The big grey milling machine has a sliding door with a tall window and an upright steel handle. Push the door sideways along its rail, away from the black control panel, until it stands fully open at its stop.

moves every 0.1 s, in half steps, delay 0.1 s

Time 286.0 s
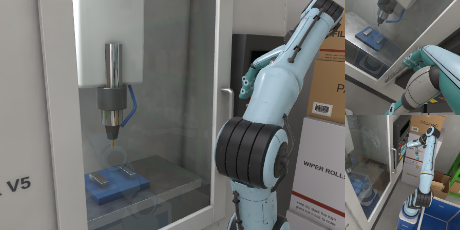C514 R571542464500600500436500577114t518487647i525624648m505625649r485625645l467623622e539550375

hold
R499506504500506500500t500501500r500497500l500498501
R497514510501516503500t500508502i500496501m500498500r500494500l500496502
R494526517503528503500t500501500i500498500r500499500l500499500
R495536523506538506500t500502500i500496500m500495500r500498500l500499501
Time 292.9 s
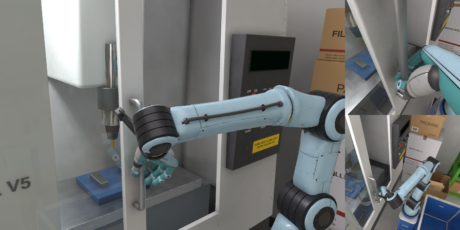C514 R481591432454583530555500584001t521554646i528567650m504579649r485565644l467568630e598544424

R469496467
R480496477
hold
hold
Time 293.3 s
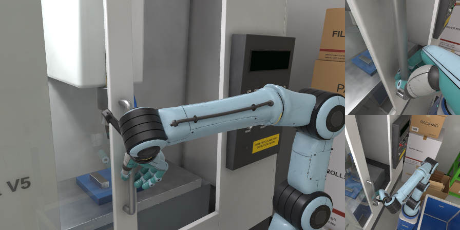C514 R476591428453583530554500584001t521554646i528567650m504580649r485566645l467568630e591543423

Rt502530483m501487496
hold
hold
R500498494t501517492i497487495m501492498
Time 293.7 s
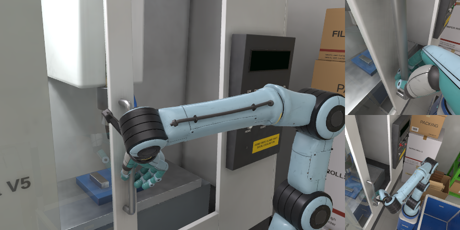C514 R476591428453583530554501584001t521555646i528567650m504580649r485566645l467568630e591543423

R503498497t500501500i500498500m500499500
R507498498t500499500i500499500m499500500r500501500l500501500
R511498499i500499500m499500500
R515498499500498500500t499500500i499499499m500500499r500502500l500502500
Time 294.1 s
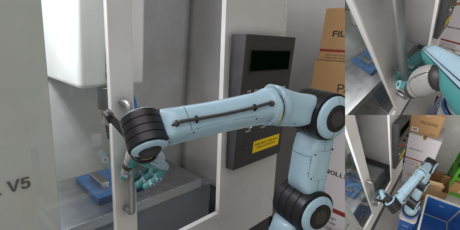C514 R476591428453583529553500585006t522552646i529571651m504581650r485567645l467569630e591543423

R520498496500496500500t499500500m501501500r500502500l500502500
R533498488500486500500t498498499i500502499m500505500r500505500l500505500
R552498477500476500500t495487499i499508498m500508500r500510500l500509500
R578498460500464500500t493481499i498511498m500509500r500511500l499512500
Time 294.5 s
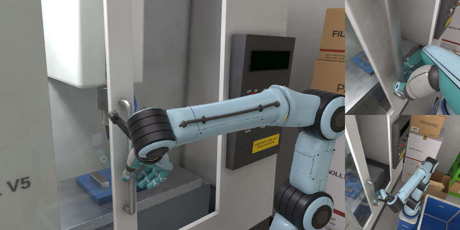C514 R479591427451583528550500587017t523546648i529576651m504584649r485571644l467573630e594543425

R597498445500456500500t495478500i497511497m501510500r500512500l500513500
R608498438500450500500t498485501i497510500m501510500r500512500l501512500
R608500438500450500500t500490501i498508501m500511500r500512500l501511500
R594500448499456497500t501492501i499507501m500510500r500511500l501510500
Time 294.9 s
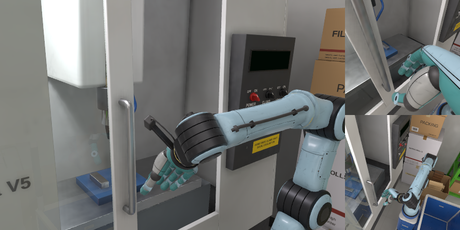C514 R494590418446582517529500596052t517524647i525589648m505597649r485587645l467589630e607548439

R572502460499464497500m500505499
R543502476499476497500m500501500
Rm500498500
Rm500498500
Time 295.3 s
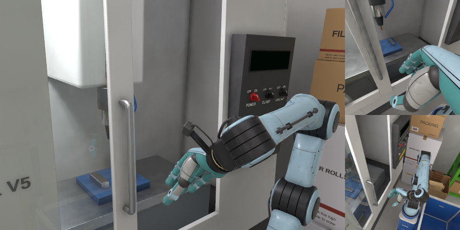C514 R505591411444582506510499599064t518517648i525595649m505604649r485595645l468597630e609555458

Rm500497500
hold
Rm500497500
Rm500497500
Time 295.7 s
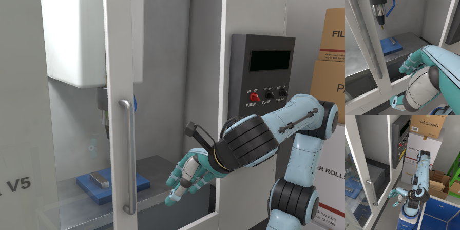C514 R506591411444583505509500600063t518517648i525595649m505601649r485595645l468597630e609555459

Rm500497500
Rm500497500
Rm500497500
Rm500497500
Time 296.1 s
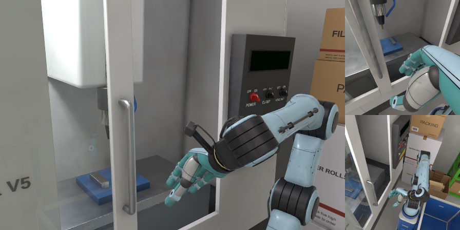C514 R506591411444583505509500600061t518517648i525595649m505597649r485595645l468597630e609555459

hold
hold
hold
hold
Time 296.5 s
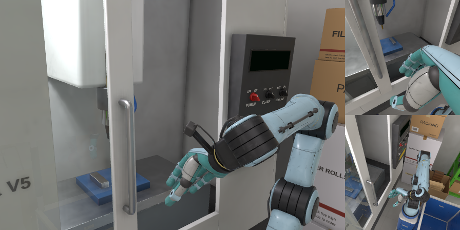C514 R506591411444583505509500600060t518517648i525595649m505595649r485595645l468597630e609555459

hold
hold
hold
hold
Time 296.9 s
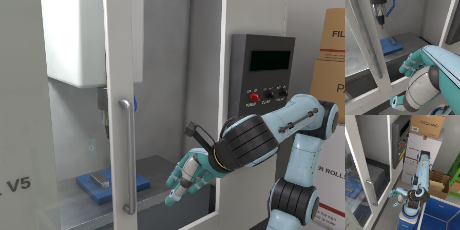C514 R506591411444583505509500600060t518517648i525595649m505595649r485595645l468597630e609555459

done
